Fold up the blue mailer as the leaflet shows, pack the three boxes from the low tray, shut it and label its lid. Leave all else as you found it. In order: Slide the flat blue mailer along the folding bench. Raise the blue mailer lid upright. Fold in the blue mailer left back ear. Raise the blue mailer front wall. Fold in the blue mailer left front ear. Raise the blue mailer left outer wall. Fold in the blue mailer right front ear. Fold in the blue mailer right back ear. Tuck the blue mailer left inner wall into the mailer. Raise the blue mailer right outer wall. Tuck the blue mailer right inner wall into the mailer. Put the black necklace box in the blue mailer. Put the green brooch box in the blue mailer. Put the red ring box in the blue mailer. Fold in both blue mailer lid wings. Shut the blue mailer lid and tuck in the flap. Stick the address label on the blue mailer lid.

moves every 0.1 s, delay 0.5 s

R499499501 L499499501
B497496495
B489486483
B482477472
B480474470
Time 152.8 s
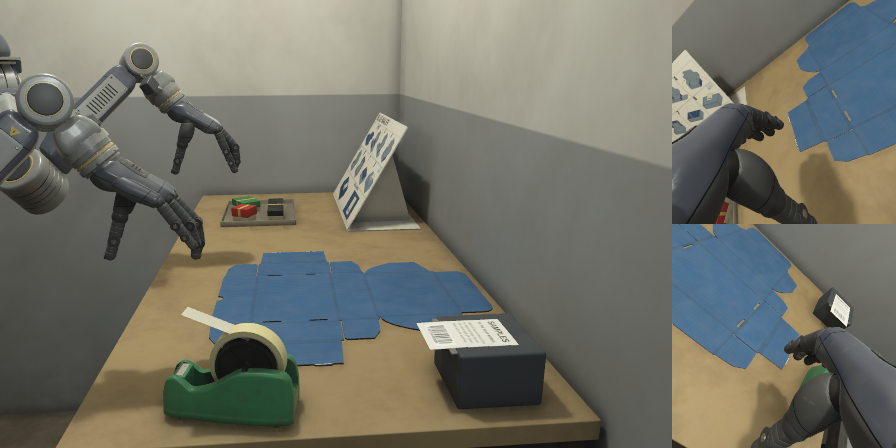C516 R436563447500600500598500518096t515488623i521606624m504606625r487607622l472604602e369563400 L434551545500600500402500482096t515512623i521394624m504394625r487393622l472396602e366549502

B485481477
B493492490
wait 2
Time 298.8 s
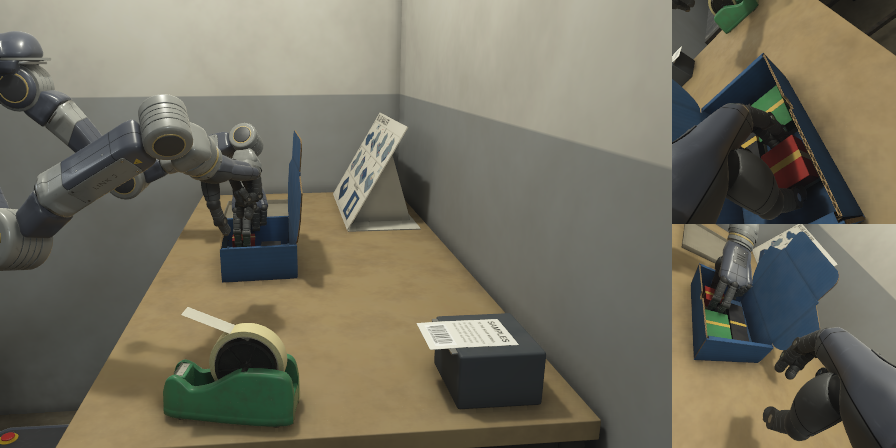C516 R458563487512597523544474586040t515519625i524574625m506574626r490540566l479539559e379561455 L449596561500600500486500599045t516484624i524424625m507424625r490457556l478458551e376565594

R499470542498510501500t500504499m500497499 L499497501t500502500i500498500m500498500
R500469544498511501500t501515496i499493498m500493497r500500498l500501498 L499485501t500503500i500497500m500497500
R502470544499512501500t500504499i500497499m500497499r499500500l500501500 L499472500t500504500i500496500m500496500
R507472544499514501500t501510498i499494499m500495499r500501498l500500498 L498465501i500496500m500496500r500502504l500502504
R513475543499516501500t499493502i501503501m500504502r500500501l500500501 L497465502499499499500r500501503l500501503
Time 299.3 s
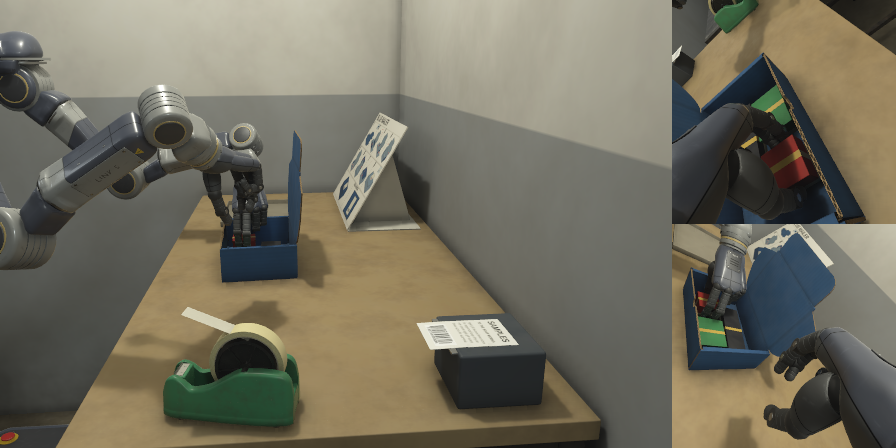C516 R458559493512597522548475584033t515523625i524571625m506570626r490540566l479539559e381561456 L449596561500600500486500599046t516484624i524423625m507423625r490457556l478458551e376565594

R518479539499518500500 L496474508496494498500r500502507l501502506
R520482535500518500500m500504501 L492486514493488497500r500501504
R521484534500518500500e518474524 L490496517492485496500l500500503
R522485534500519500500 L490500517492485496500r500500502l500500502
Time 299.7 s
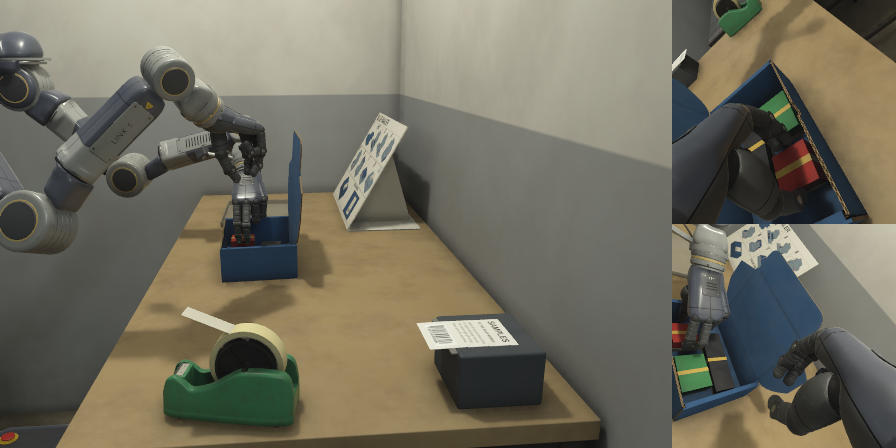C516 R459546512514598517562478575016t516533622i523564624m506564624r490540565l479539558e388556463 L449589561500600500486500599053t515488624i524420625m507420626r490457556l478458551e377563594

R523485532500519500500 L490501517491485496500r500500502l500500502
R522485532499518500500 L490502517491484495500
R519487528499516500500 L490502517491484495500r500500502
R515490522500513500500 L490502517491485496500
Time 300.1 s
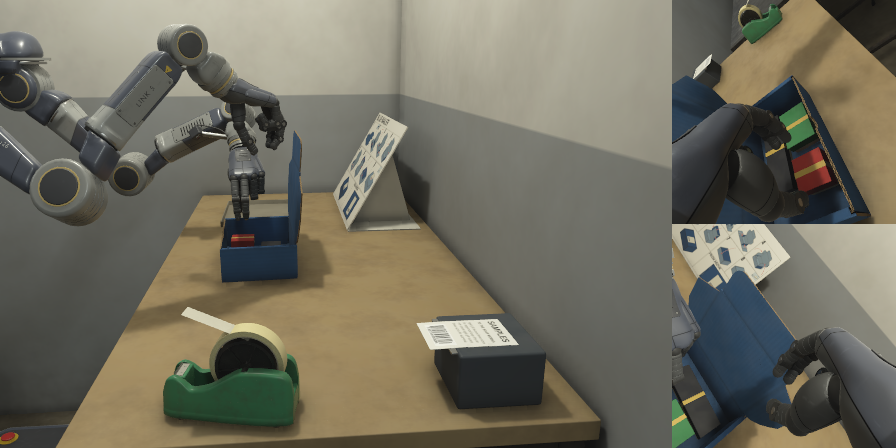C516 R467536529516598512580480557025t515527624i524567625m506567625r490540566l478539559e397546473 L447578564504600495477506597057t515490624i524417625m507417625r490460562l479461557e376564595

R509494512500507500500 L490502517492485496500
L490502516492485496500
L491501513493486496500
L493501510494489497500
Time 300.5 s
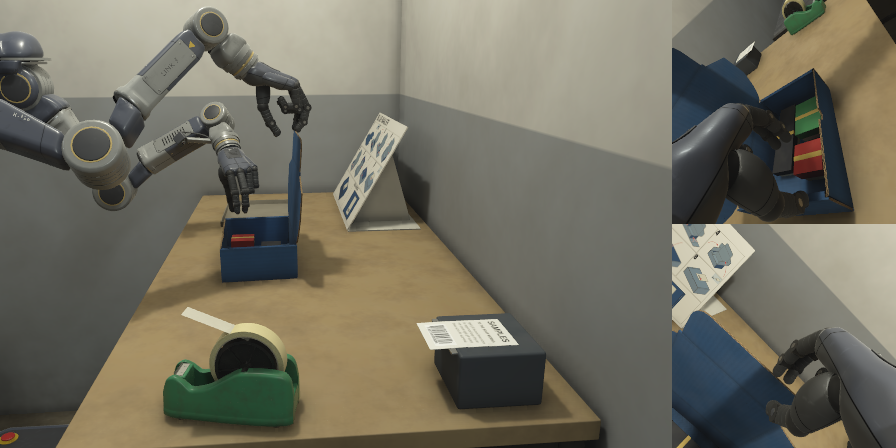C516 R477529544517598506593482532026t515526624i524567625m506567625r490540566l478539559e404533487 L444578572513598483455521587057t515490624i524417625m507417625r490460564l478461559e364574596

L496501506496494498500
hold
hold
hold
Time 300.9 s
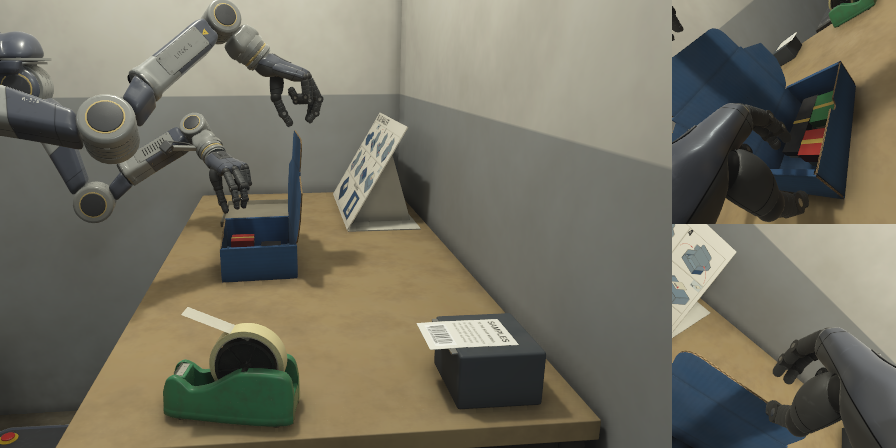C516 R482527551518598503596482521026t515526624i524567625m506567625r490540566l478539559e405526495 L440579579525594475438535570057t515490624i524417625m507417625r490460565l478461559e352581595

hold
hold
R498499499 L499499499
L499500498
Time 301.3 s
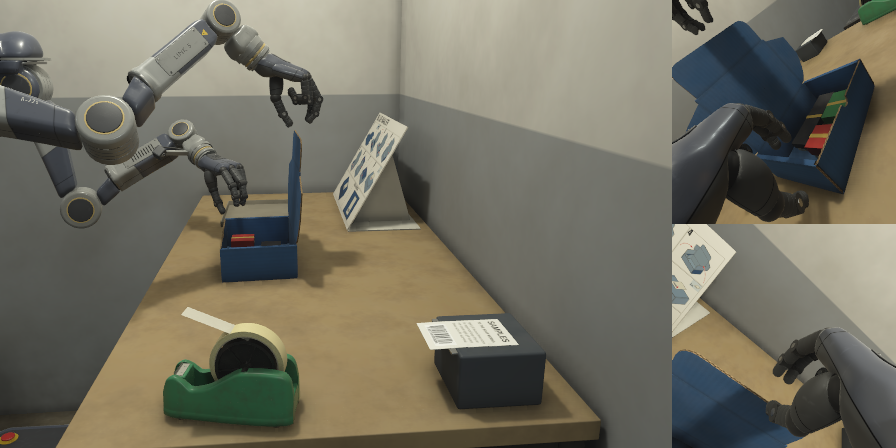C516 R482527550518598504596482521026t515526624i524567625m506567625r490540566l478539559e405526495 L438580582531591472432541561057t515490624i524417625m507417625r490460565l478461559e345583593

R498499499
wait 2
R498506499 L498506500t500495500i500504500m500505500
R497514499501500499500 L497512499i500505500
R497517499 L498513499t499495500i500505500m500505500
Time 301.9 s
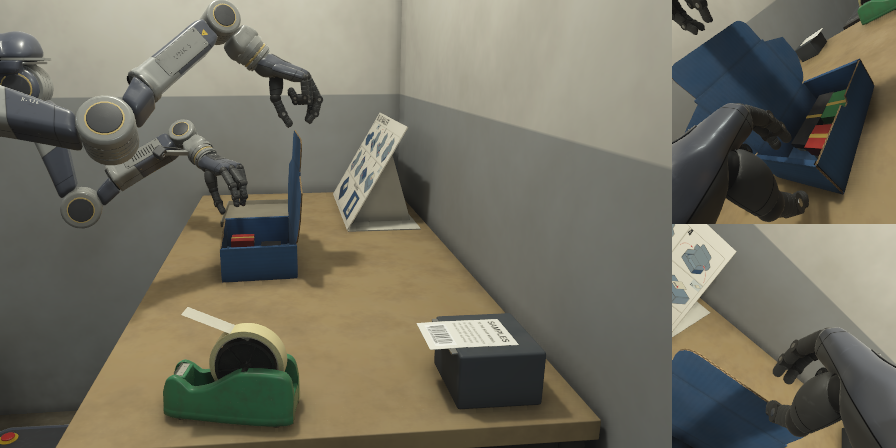C516 R482527550518598504596482521026t515526624i524567625m506567625r490540566l478539559e405526495 L438580582530591472432541561057t515490624i524417625m507417625r490460565l478461559e346583593

R497516499500500499500 L499511499t499496500i500505500m500505500
R497516500 L499511500t500496500
R497515500500500499500 L499510500
R498509499 L499508500t501486498i499507499m499508498r500500499l500500499
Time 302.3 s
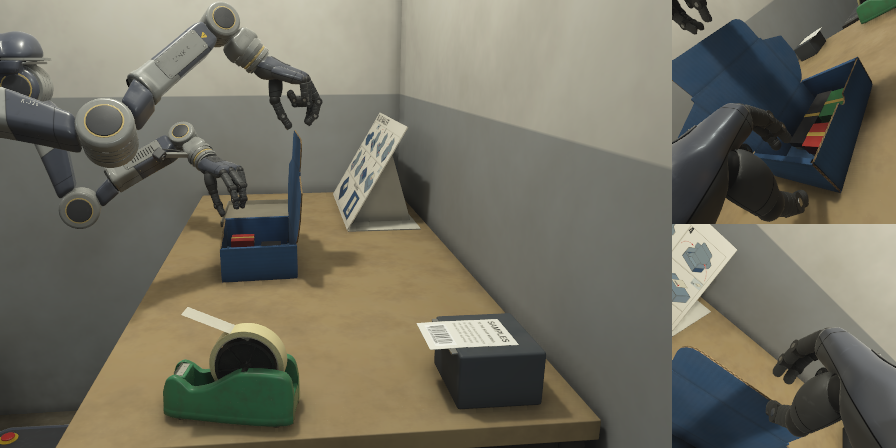C516 R481529550518598504596482521026t515526624i524567625m506567625r490540566l478539559e405527494 L438582582530591472432541561053t516488624i524419625m507420626r490460565l478461559e345584593

Lt502476495i499512498m499513497r500500497l501500497
Lt502477494i499512498m499514497
Lt499510502i500496501m500501501r500500502l500500501
Li500492501r500500502l500500502
